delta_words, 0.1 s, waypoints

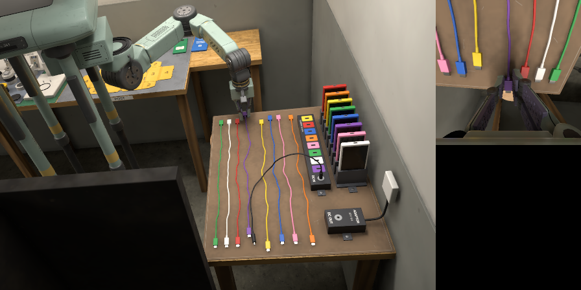R -22 871 1153, 0 100 9, -100 0 -5, 15. Base. Camera 1665, -10 66 75, 99 15 0

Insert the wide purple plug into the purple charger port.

R right 22 up 31 near 38 tipnear 13 cw 1 close 15 B500501500
